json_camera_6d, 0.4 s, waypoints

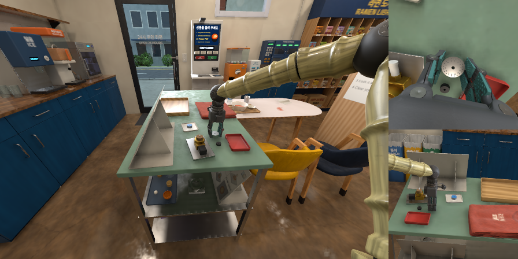R 122 19 764, 0 86 52, 99 -8 12, 45. Camera 441, 0 -86 -51
{"arm": {"position": [0.122, 0.019, 0.764], "rotation": [-0.145, -0.513, 0.846, 0.989, -0.076, 0.124], "gripper": 0.045}}

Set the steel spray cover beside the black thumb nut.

{"arm": {"position": [0.122, 0.026, 0.769], "rotation": [-0.146, -0.513, 0.846, 0.989, -0.076, 0.124], "gripper": 0.035}}
